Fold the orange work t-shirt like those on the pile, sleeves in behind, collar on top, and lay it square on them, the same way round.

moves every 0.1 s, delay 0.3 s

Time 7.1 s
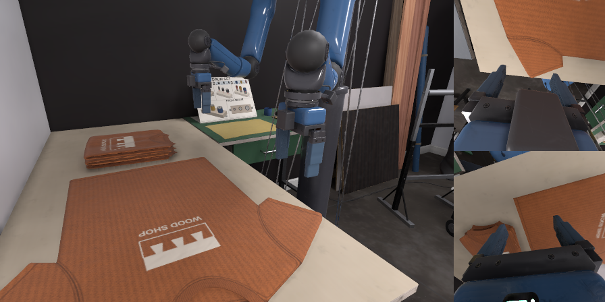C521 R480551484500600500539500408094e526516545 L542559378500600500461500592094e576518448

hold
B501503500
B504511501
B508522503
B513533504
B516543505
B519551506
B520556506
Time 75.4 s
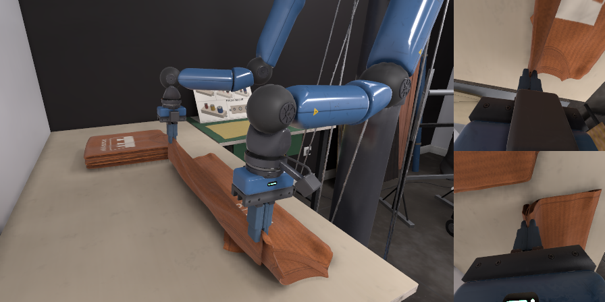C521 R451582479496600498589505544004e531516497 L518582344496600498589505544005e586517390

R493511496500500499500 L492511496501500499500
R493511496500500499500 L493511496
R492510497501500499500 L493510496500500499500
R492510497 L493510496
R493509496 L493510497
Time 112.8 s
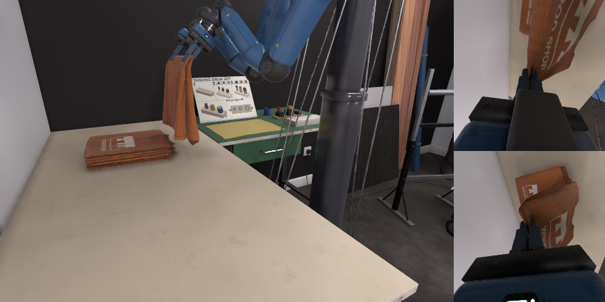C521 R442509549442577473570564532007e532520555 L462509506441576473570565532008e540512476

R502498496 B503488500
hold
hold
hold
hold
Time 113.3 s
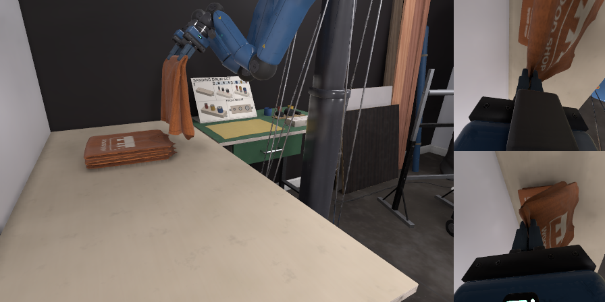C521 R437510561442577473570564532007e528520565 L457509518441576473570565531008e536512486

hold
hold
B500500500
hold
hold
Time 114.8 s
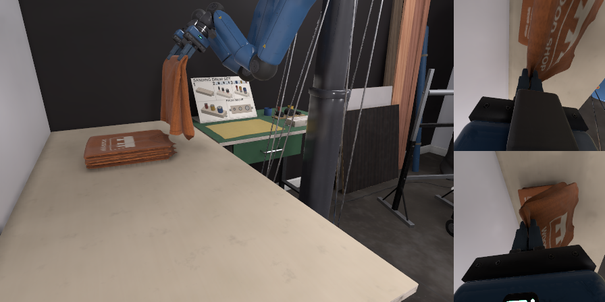C521 R438509560442577473570564532007e528520564 L457509517441576473570565532008e536512486

hold
hold
hold
R498502499 L498502499
R496505498500500500500 L496505499500500499500
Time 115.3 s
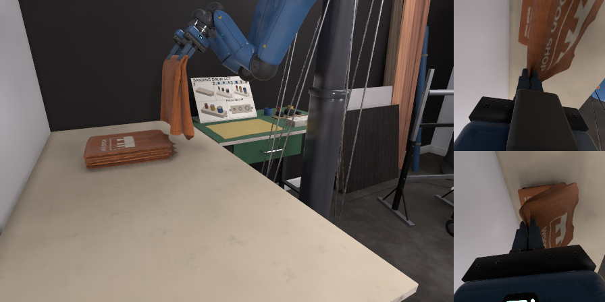C521 R438509560442577473570564532007e528520564 L457509517441576473570565532008e536512486

R495507498500500499500 L494507499501500498500
R493508499 L493507498
R492508499501500499500 L492508498501500499500
R492508498 L492508498
R492508497501499499500 L492508497501499499500
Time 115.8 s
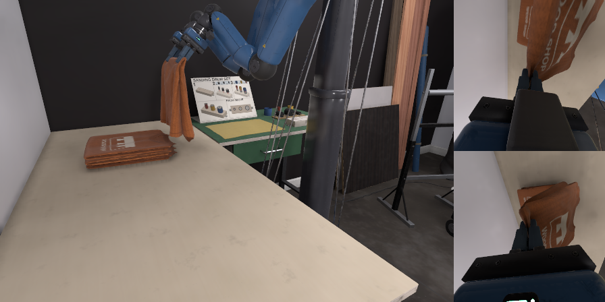C521 R435512559443577473571563532007e528520564 L455512516443578474571563532008e535512485

R491508497501499498500 L492508497
R490507496 L490508496501500499500
R490508496501500499500 L489508496501500498500
R489508495501500499500 L489507495501500498500
R488507495501500499500 L488507494
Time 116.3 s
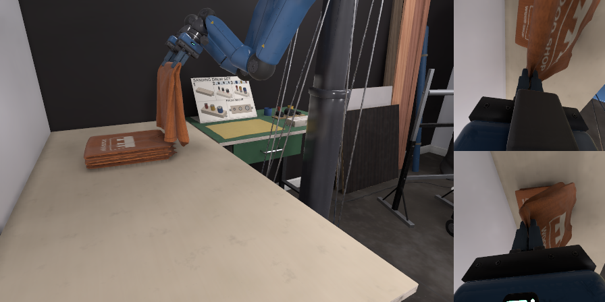C521 R430517558445579474572561533007e525519564 L450517515445579475572561533008e533511483

R487507494501500498500 L487507494501500499500
R487507494501500498500 L487507494501500498500
R486507494501500499500 L486507494501500498500
R486507494501500499500 L486508494
R486508494501500499500 L486508494501499499500
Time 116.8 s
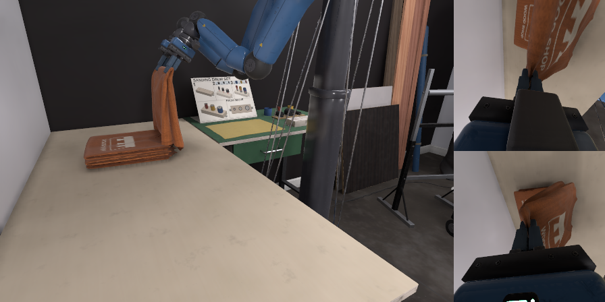C521 R423522555448582476574558534007e520518563 L443521512448582476574558534008e529510482

R487508494501500499500 L487508494
R487509494501500499500 L488509494501500499500
R487510494501499499500 L487510494501500499500
R488511494 L487511494501500499500
R487511494500500499500 L488511494501500499500
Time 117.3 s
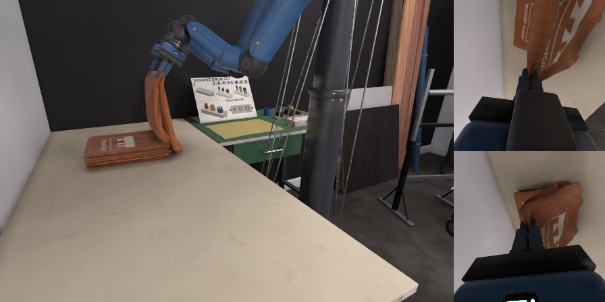C521 R415527551449583477576555534007e515516562 L435527508450583477576555535008e525509481

R487511495 L488511494
R488511495501500499500 L488512495500500499500
R489511495 L488511495
R488510494 L488510494
R488511494 L488511494
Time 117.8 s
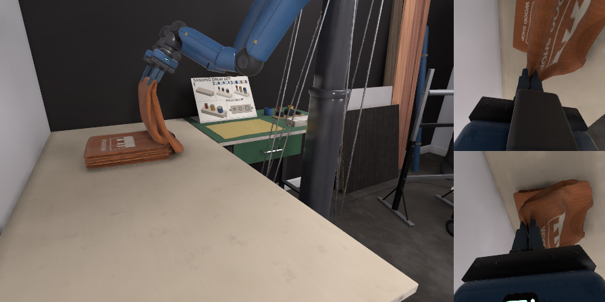C521 R408533548452585478577553535007e510514561 L428533505451585478577553535008e522507479

R489511495 L489511495
R489510495 L489510495
R490509495 L490510495
R490509495 L490510495
R490509496 L490509496
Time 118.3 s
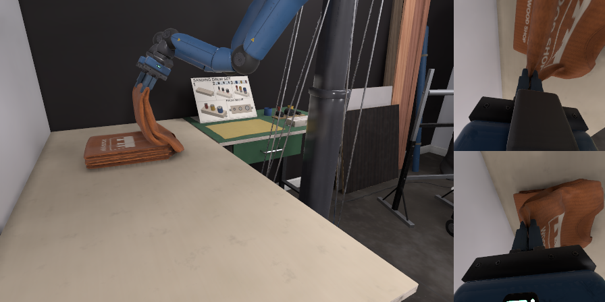C521 R401540545452585478577553535007e506512559 L421540502452585477577553535008e518506479

R491509496 L491509496
R492509496 L491509496
R492508496 L492508496
R492507496 L492507496
R493507497 L493507496
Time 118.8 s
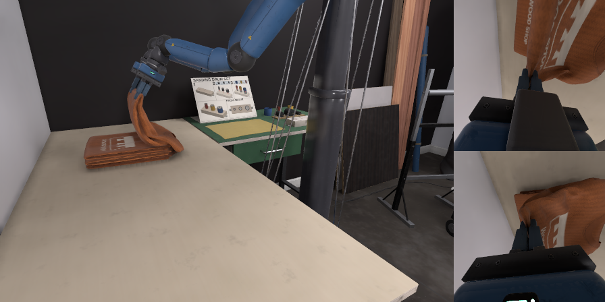C521 R396545542452585478577553535007e503510558 L415545500452585477577553535008e515504478

R493507497 L494506497
R494506497 L494506497
R495504498 L495505498
R497503499 L497502499
hold
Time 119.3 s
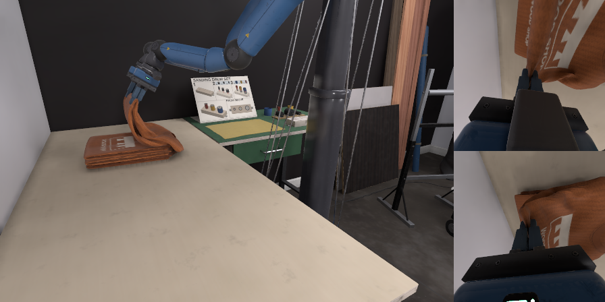C521 R391549540452585478577553535007e499508558 L411549498452585477577553535008e512502478

hold
hold
hold
hold
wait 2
R501499500 L501500500
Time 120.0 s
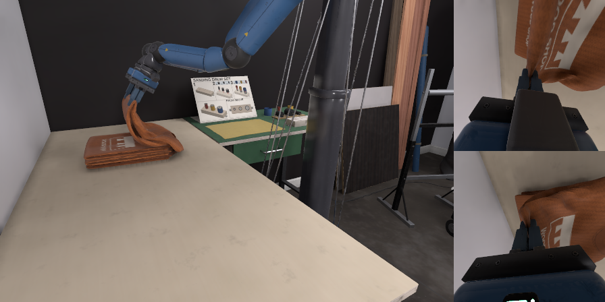C521 R390550540452585478577553535007e499508558 L410550497451585478577553535008e512501478

R502499500 B501501500
R503499501 L503500501 B502502499
R504500502 L504499502 B504503498
R505500503 L506500503501499499500 B506504498
R505500503500499500500 L507500504 B508506498
R506500504 L507500505500499500500 B509507498
R508500504 L508500505 B510508497
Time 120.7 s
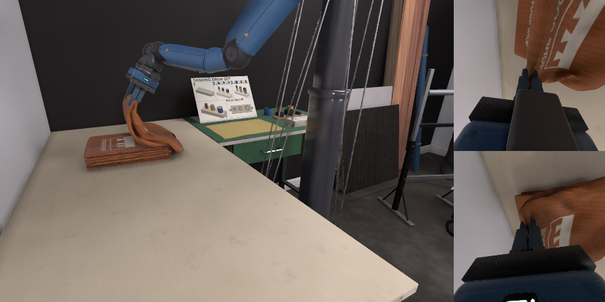C521 R391550540451585478577553535007e499509557 L411550498452585478577553535008e511502477

R510500505500499499500 L510500505 B511508496
R510500506 L512500505500499500500 B512509496
R510499506500499500500 L512499507 B512509497
R510500506501499500500 L511500507500499500500 B512509497
R510500506501499500500 L511500506 B512509496
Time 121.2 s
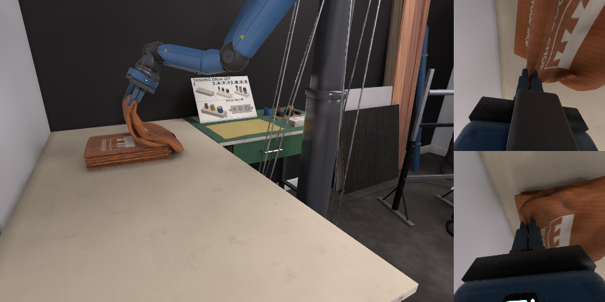C521 R391550540452585478577553535007e498511554 L410550497452585478577553535008e509504473

R509499506500499500500 L511499506501499500500 B512509496
R509500505500499500500 L510499506 B511508496
R509499504500499500500 L509500505500499499500 B510507497
R508500504500499500500 L509500505 B509507497
R507500504 L508499505500499500500 B508506498
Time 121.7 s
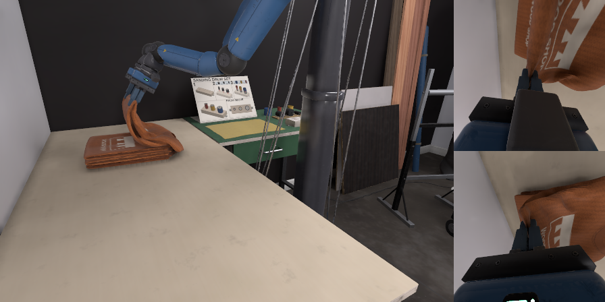C521 R391550540452585478577553535007e498514550 L410550497452585478577553535008e507507469

R506499504 L506499503 B507505498
R504499503 L504499502 B505503499
R503500502 L503500502 B503502499
R502500501500499500500
L502499501
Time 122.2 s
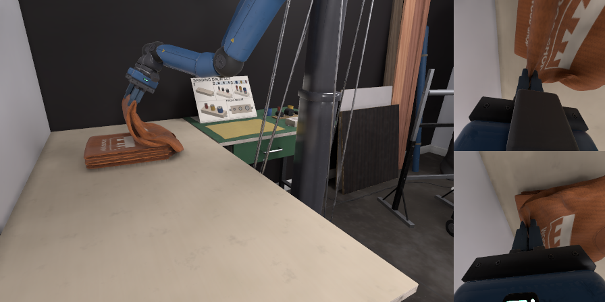C521 R390550540452585478577553535007e497515548 L410550497452585478577553535008e505507466

hold
hold
hold
hold
hold
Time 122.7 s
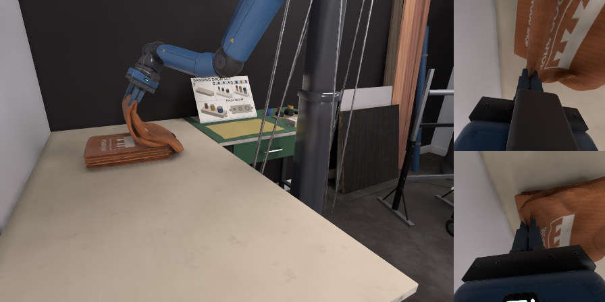C521 R391550540452585477577553535007e498515548 L411550498452585478577553535008e505508466

hold
Re499503500 Le500503500
Re499506500 Le499506500
R500498500e498508500 L500498500e499508501
R500498500e498509500 Le499509501
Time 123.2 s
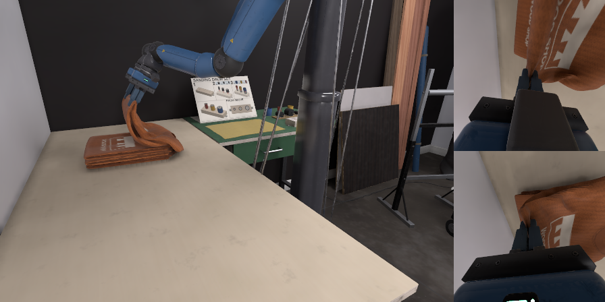C521 R391550540452585477577553535007e497515548 L410550497452585478577553535008e505508466

Re497510500 Le499510501
R500499500e497511500 Le498511501
Re496513500 Le498513501
Re495514500 Le498514502
Re495515500 L501499500e497515502
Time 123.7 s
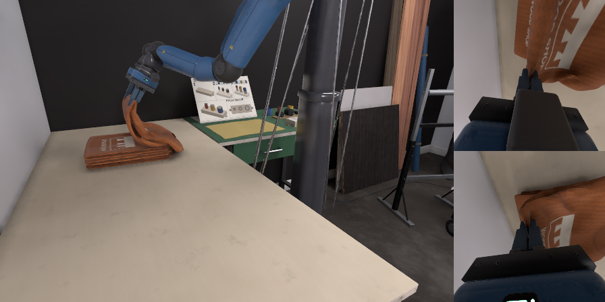C521 R391550540452585478577553535007e496521548 L410550497452585478577553535008e504513466

Re494516501 Le497516502
Re493517501 Le496517503
Re493517501 Le495517503
Re492517501 Le495516503
Re492516501 Le495516503
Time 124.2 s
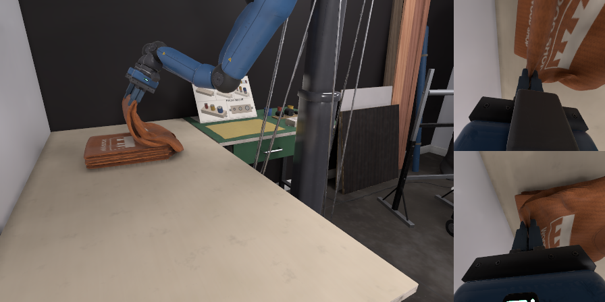C521 R391550540452585478577553535007e493530548 L411550497452585478577553535008e503522468

Re492516501 Le495516503
Re491515501 Le495515504
Re491515501 Le494514504
Re491515501 Le494514504
Re491514501 Le494514504
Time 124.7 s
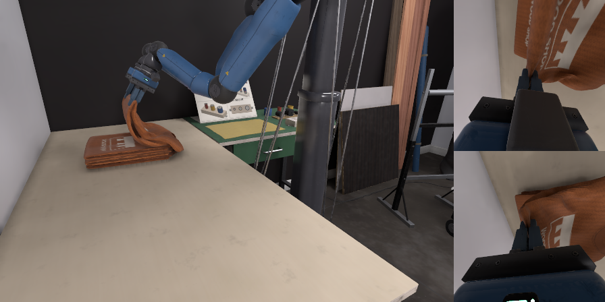C521 R391550540452585478577553535007e489539548 L411550497452585478577553535008e500531469

Re491514501 Le494514504
Re490514501 Le494514504
Re490514501 Le494514504
Re490513501 Le493513505
Re490513501 L500500500e493513505
